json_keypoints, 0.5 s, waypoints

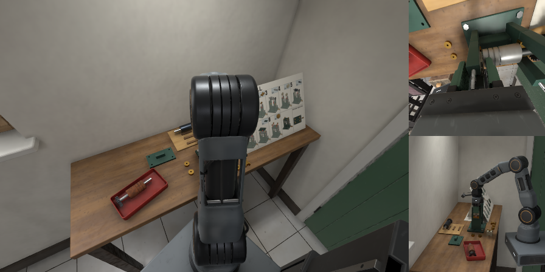R 351 -265 917, -1 0 -100, -31 -95 0, 35. Base. Head -45 46. Camera -3 109 1443, 49 -49 -72, -71 -70 0
{"arm": {"points": [351.5, -264.2, 1036.7, 359.5, -238.5, 916.5, 342.2, -290.6, 916.8]}, "base": [0.0, 0.0, 0.000], "head": [-0.790, 0.801]}

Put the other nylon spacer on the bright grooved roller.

{"arm": {"points": [347.5, -258.8, 1111.9, 355.5, -233.2, 991.8, 338.2, -285.2, 992.0]}, "base": [-0.1, 0.0, 0.000]}
